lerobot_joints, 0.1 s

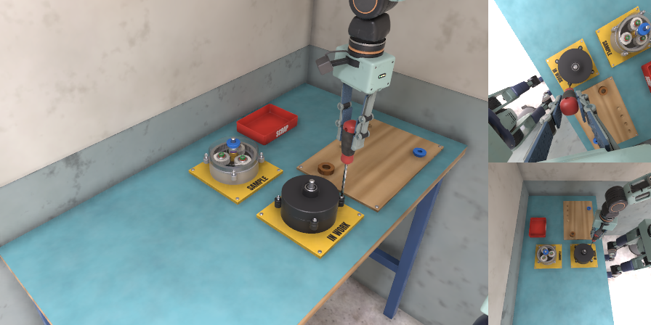R joints -16 12 -12 112 3 56 -75, 445 37 1093, 0 0 -100, 97 -23 0, 31. Torso joints 417. Base. Camera 83 720 1583, 56 -57 -60, -72 -70 -1
{"j1.pos": -16.1, "j2.pos": 11.8, "j3.pos": -12.4, "j4.pos": 111.9, "j5.pos": 3.2, "j6.pos": 56.5, "j7.pos": -74.5, "grip.pos": 22, "t1.pos": 417.0, "forward.pos": 0.0, "left.pos": 0.0, "turn_left.pos": 0.0}

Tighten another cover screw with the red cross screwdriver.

{"j1.pos": -18.7, "j2.pos": 12.3, "j3.pos": -15.6, "j4.pos": 111.9, "j5.pos": 4.0, "j6.pos": 56.2, "j7.pos": -46.8, "grip.pos": 0, "t1.pos": 416.9, "forward.pos": 0.0, "left.pos": 0.0, "turn_left.pos": 0.0}
